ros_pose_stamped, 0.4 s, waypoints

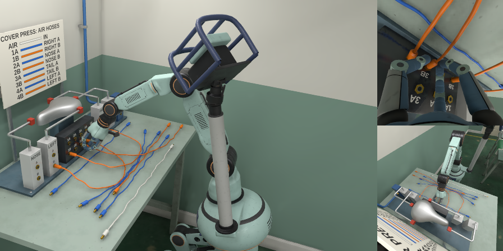R 596 49 58, 49 8 -87, -17 98 0, 14, tips 0 -31 147, 7 4 148, -7 3 148. Base. Camera -205 1296 919, 23 -87 -44, -95 -30 10
pose: {position: {x: 0.5955, y: 0.0485, z: 0.0581}, orientation: {x: -0.084, y: 0.963, z: 0.021, w: 0.256}}
gripper: {position: 0.0143}
thumb: {thumb_x: 0.0000, thumb_y: -0.0305, thumb_z: 0.1467}
index: {index_x: 0.0069, index_y: 0.0035, index_z: 0.1478}
middle: {middle_x: -0.0065, middle_y: 0.0028, middle_z: 0.1476}
base: {forward: 0.0000, left: 0.0000, turn_left: 0.000}

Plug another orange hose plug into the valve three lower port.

pose: {position: {x: 0.5880, y: 0.0469, z: 0.0569}, orientation: {x: -0.084, y: 0.963, z: 0.021, w: 0.255}}
gripper: {position: 0.0000}
thumb: {thumb_x: 0.0000, thumb_y: -0.0231, thumb_z: 0.1467}
index: {index_x: 0.0036, index_y: 0.0022, index_z: 0.1469}
middle: {middle_x: -0.0033, middle_y: 0.0016, middle_z: 0.1467}
base: {forward: -0.0001, left: 0.0000, turn_left: 0.000}
